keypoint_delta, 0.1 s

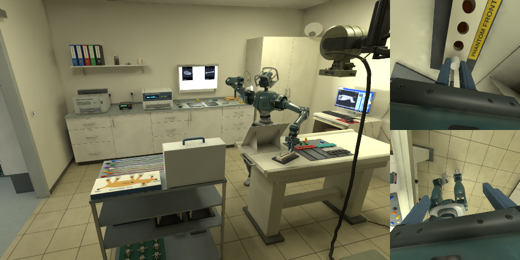R 502 447 2329, 0 100 0, -62 0 79, 110. L 860 807 1686, 1 100 0, -57 0 82, 18. Base. Camera 876, 0 34 94, 100 1 0

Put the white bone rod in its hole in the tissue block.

L500505500504500494496500507 B500500500
